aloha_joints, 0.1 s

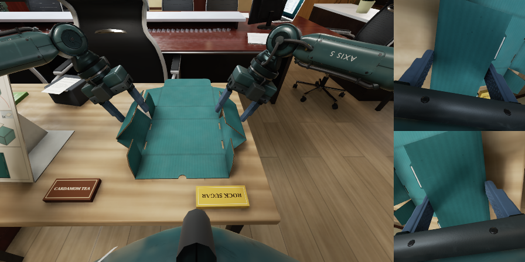R joints 96 39 -91 90 -69 74 -131, 503 -101 95, 0 41 -91, 1 -91 -41, 76. L joints 101 50 -98 91 116 -75 39, 502 186 96, 0 -41 -91, 1 -91 41, 76. Torso joints 266. Base. Head 0 44. Camera 110 0 398, 72 0 -69, 0 -100 0
[1.766, 0.866, -1.713, 1.587, 2.025, -1.301, 0.682, 0.69, 1.675, 0.680, -1.587, 1.572, -1.213, 1.293, -2.288, 0.69, 0.266, 0.000, 0.000, 0.000, -0.002, 0.767]

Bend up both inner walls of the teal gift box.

[1.747, 0.862, -1.712, 1.584, 2.036, -1.280, 0.669, 0.68, 1.661, 0.677, -1.586, 1.569, -1.208, 1.276, -2.298, 0.68, 0.265, 0.000, 0.000, 0.000, 0.000, 0.767]
